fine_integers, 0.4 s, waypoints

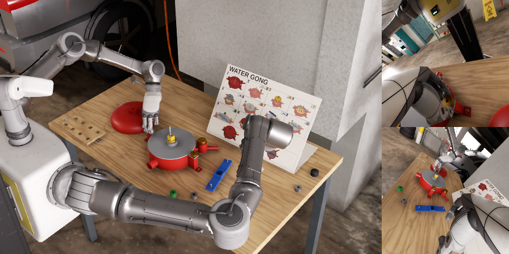R 613 -401 174, 0 1 -100, 39 92 1, 24, tips 15 23 122, 17 78 124, 7 47 80, -11 44 72. L 618 98 82, 0 1 -100, 79 62 1, 22, tips 15 -31 134, 26 -69 135, 6 -69 135, -11 -46 60. Base. Camera -378 -1061 1273, 57 54 -62, 66 -75 -3
61340,-40095,17362,-6250,-30765,-91,2381,1511,2251,12181,1720,7823,12359,694,4682,8022,-1072,4390,7151,61805,9812,8170,-13694,-28234,-146,2233,1533,-3077,13380,2605,-6928,13539,607,-6932,13461,-1101,-4644,6019,0,0,0

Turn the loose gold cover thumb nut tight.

61333,-40046,17390,-6251,-30767,-90,2382,1444,2247,12172,1720,7836,12363,695,4682,8032,-1070,4390,7160,61831,10014,8202,-935,-31407,-116,3724,1431,-2338,13336,2599,-7943,13447,608,-7724,13455,-1101,-4544,6519,3,3,1
